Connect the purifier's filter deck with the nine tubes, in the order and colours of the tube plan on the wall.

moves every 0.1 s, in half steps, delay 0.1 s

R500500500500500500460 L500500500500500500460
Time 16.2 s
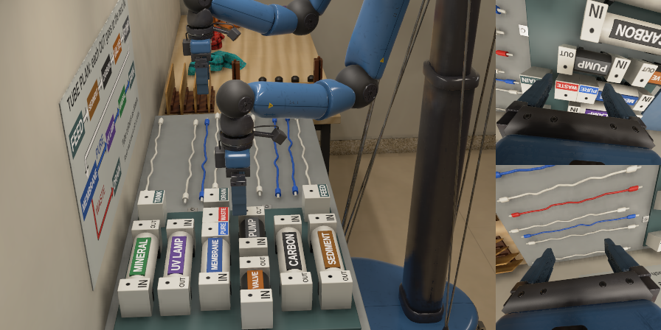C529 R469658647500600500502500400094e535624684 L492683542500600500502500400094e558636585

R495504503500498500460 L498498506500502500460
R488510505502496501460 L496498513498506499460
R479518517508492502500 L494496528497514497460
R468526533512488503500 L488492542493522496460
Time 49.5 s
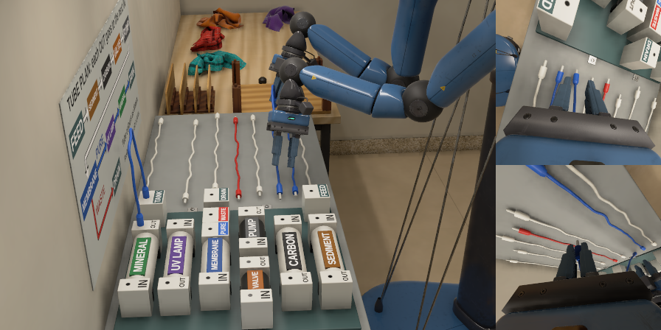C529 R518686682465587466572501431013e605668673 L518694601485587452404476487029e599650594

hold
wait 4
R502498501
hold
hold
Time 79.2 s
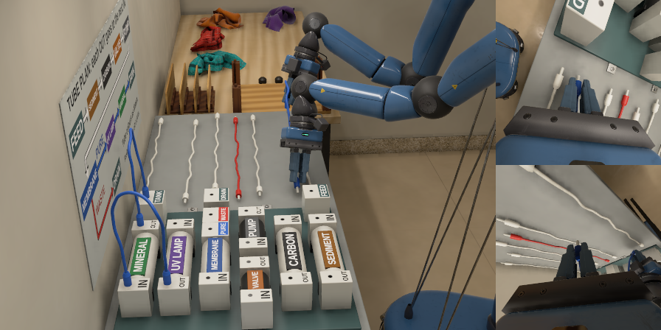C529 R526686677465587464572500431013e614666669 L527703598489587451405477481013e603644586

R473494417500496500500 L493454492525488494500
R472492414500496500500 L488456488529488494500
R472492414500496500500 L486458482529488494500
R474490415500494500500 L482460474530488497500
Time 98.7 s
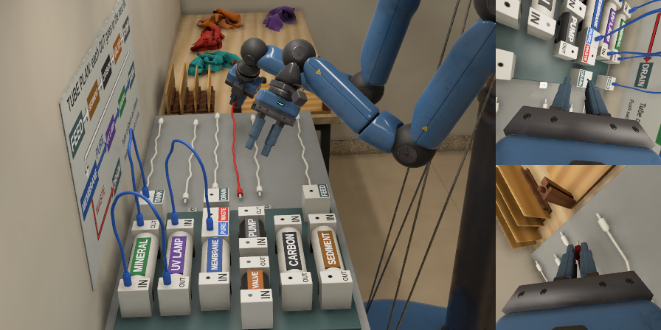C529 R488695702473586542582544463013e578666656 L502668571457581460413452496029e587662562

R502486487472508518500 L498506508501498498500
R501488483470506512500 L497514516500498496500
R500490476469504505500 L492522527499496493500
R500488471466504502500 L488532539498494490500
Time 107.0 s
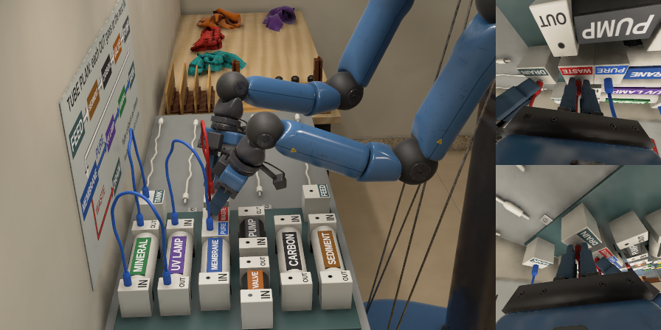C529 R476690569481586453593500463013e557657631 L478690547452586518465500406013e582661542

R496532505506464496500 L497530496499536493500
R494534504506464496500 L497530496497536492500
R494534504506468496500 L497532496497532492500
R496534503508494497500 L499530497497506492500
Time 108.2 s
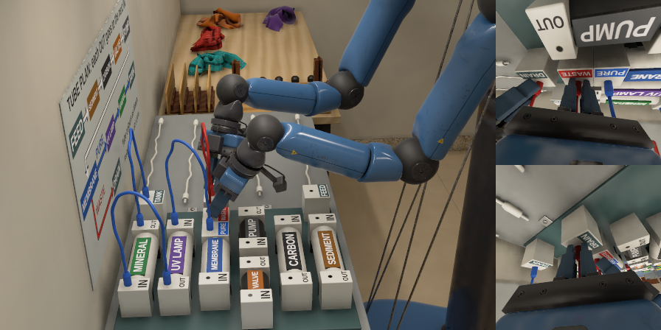C529 R476692569481586453593500462013e557657631 L478692547452586517465499406013e582661542

R494532504506464496500 L497530496498536490500
R494532504506462496500 L497532496497538492500
R494532504508468497500 L497532496496532494500
R496532505508494497500 L499532497497506492500
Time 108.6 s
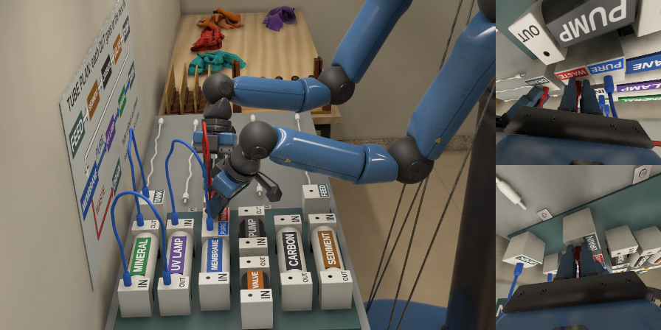C529 R476692570493587450599500486013e552654631 L478692546458586528444500417013e579660540

R496532503506522496500 L498534499497480492500
R498532504506536496500 L500534500497466492500
R498532504506538496500 L500534500499462493500
R499532502504538495500 L499534502500462491500
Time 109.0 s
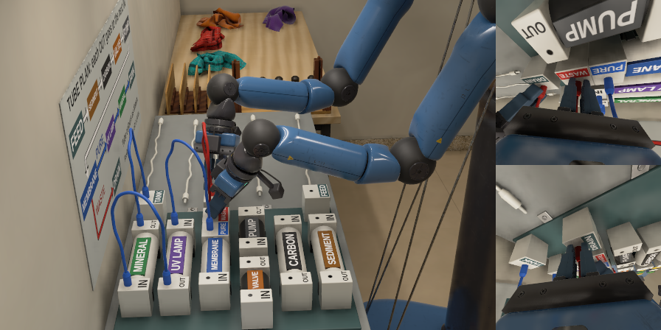C529 R476692570484587453595501468013e555656631 L478692547453586520460499408013e581661542

R499532502504536495500 L499534502500464491500
R499520502504522495500 L499522502501478494500
R500508500502508496500 L499510502500492496500
R500500500 L499502502502498496500
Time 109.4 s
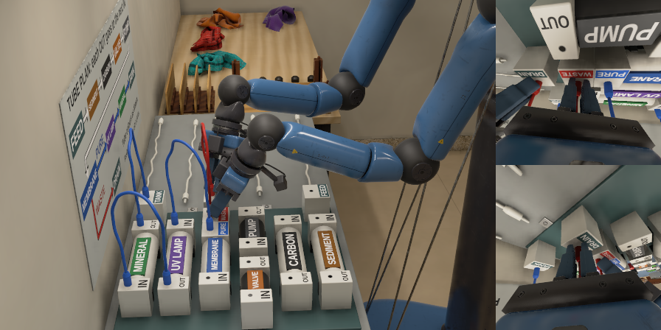C529 R476692569476587456588500453013e559658631 L478692547451586512476500403013e583662543

R500494500501502498500 L499496502
hold
hold
hold
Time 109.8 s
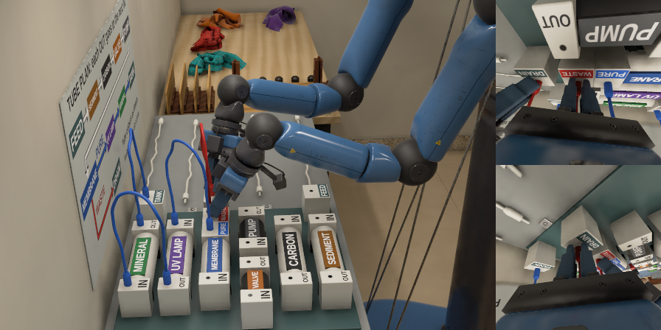C529 R476692569477587457588500452013e559658631 L478692547452587512476501403013e583662543

R500494500498500499516 L499496502499500502516
hold
hold
hold
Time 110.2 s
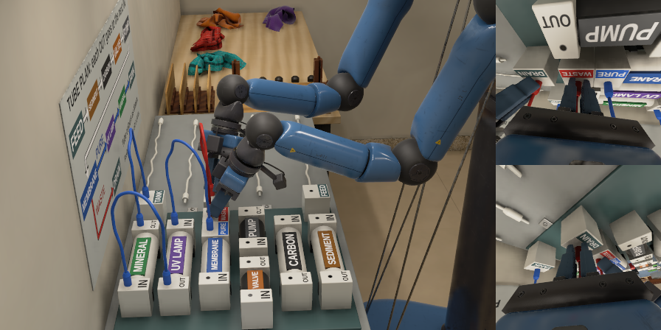C529 R476692569477587456588499452017e559658631 L478692547452587512476500403016e583662543

R504502502500500500500
hold
R501502503 L503500499
R506496510 L508496497
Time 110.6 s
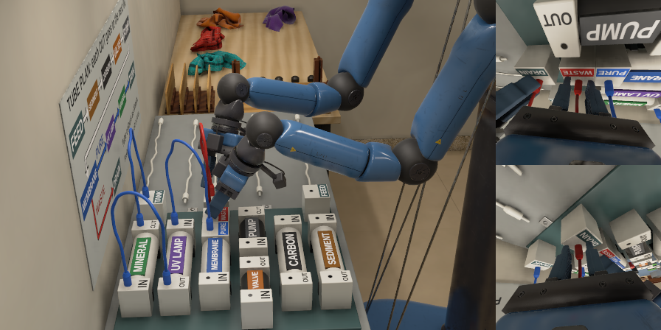C529 R476691569477587456588499452029e559658631 L478691547452587512476500403029e583662543

R511490519 L517492497
R515484534504500502500 L529486496
R518482551509498504500 L537480493498504499500
R515484562516498508500 L539480492492508498500
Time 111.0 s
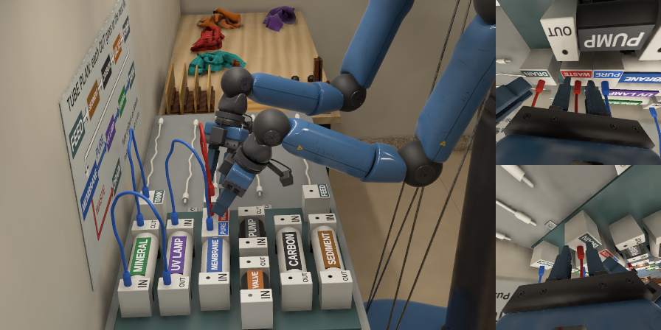C529 R479688577475588459588502453029e562660634 L483688546452587512475500403029e587663543

R509488566524496509500 L536480495487510498500
R500494566531494510500 L531482499484514497500
R493500565532494511500 L525484503480518495500
R488504563532492511500 L521488503478518494500
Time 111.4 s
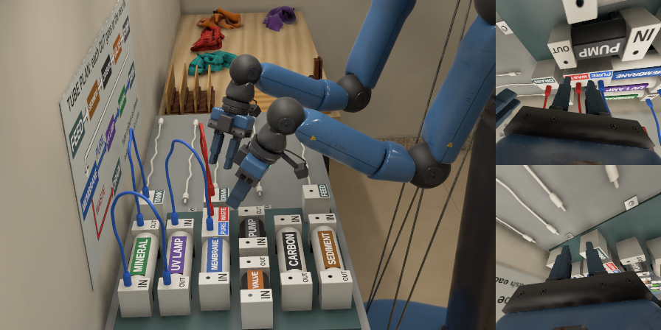C529 R480686590470592474589517457029e565661636 L490684545454589507466490406029e590664544

R483506563535492510500 L520488505479518497500
R482506560536492508500 L519490507479518497500
R480508557534490507500 L518492504478518494500
R478510556533488505500 L514492504478518494500
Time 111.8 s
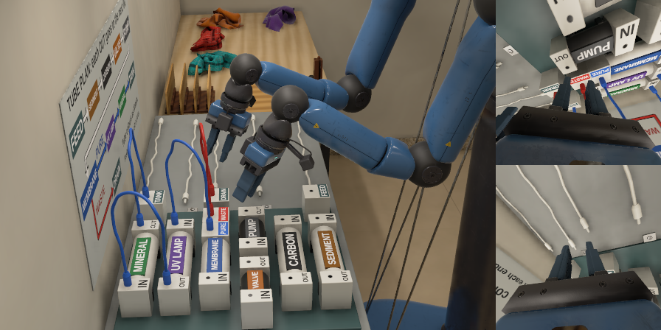C529 R476687603465593496590533470029e565662636 L494682547457590499453477415029e591665545

R475510552534490503500 L511494505480518495500
R474510550534490503500 L511496505481518493500
R475510548534488503500 L511496505481518493500
R475512548534488503500 L509494504478518494500
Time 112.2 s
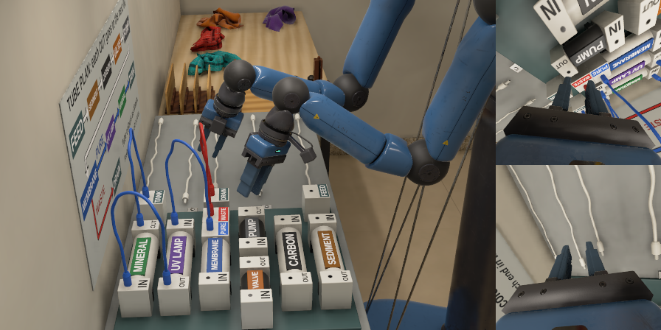C529 R471690615462591517591540488029e563661636 L497681547461592490440467427029e590664547

R476512546533488500500 L509496504478518494500
R477510544534488498500 L509496504481518493500
R477508544534486498500 L507496503481518493500
R476510542532486498500 L505496503479518492500
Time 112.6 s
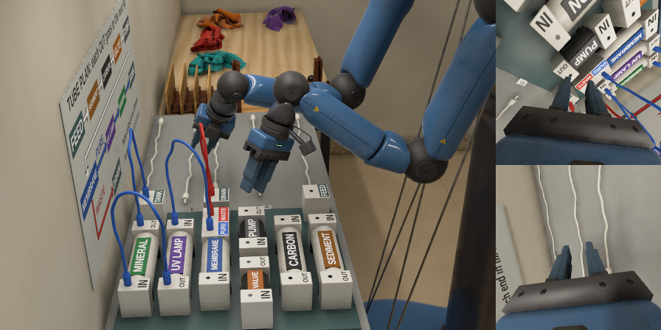C529 R465692626459584536591541507029e561660635 L499680548463591481429460442029e590664549

R476510542532488498500 L507498503479518492500
R478508543533488496500 L507498503479518492500
R478506541534488494500 L507498503479516492500
R477508540532488493500 L506496505480516491500
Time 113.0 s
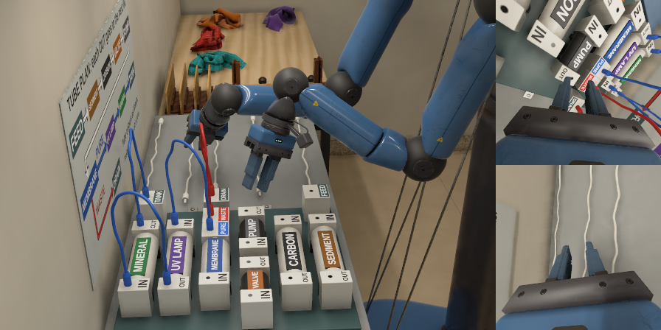C529 R459695636458573554591532528029e558658635 L501679549466589470419456462029e590664551

R477510540532486493500 L508496506480518491500
R477508540532486493500 L510496507480518491500
R477508540532488493500 L512496508480516491500
R478508538530488492500 L514494513482514491500
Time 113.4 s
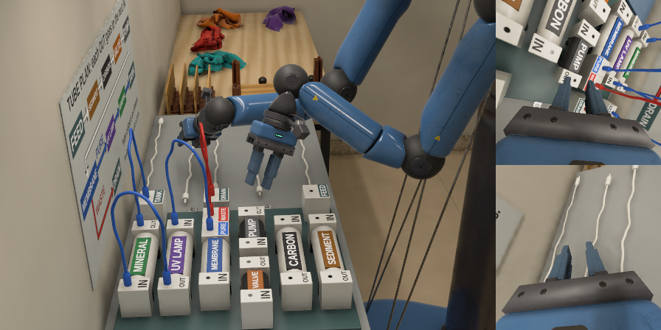C529 R454697644456562565589519542029e555657635 L502678551467587463412457478029e590664553

R478506536527490491500 L515496516482514491500
R484504528519492493500 L512496512486510493500
R490504517512494497500 L507496508493506497500
R497502507507498499500 L505498504
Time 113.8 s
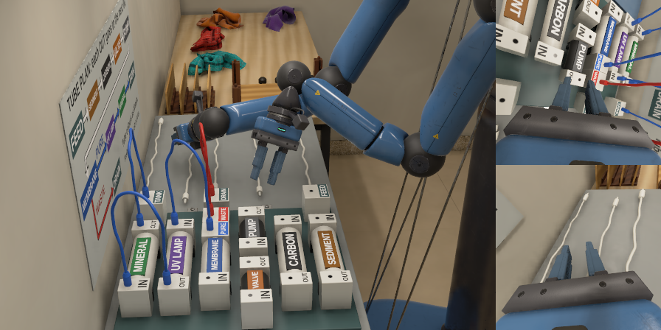C529 R450698651454552572586506550029e552655635 L505677553468584455409460491029e591664555

R499498502
L500500500498500499500
hold
hold
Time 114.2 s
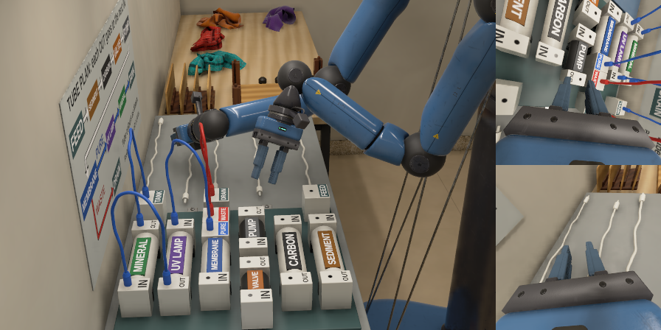C529 R450698652454551573586505551029e551655635 L505677554468583454408461492029e591664555

hold
hold
B501499498
B506495494
B514489487
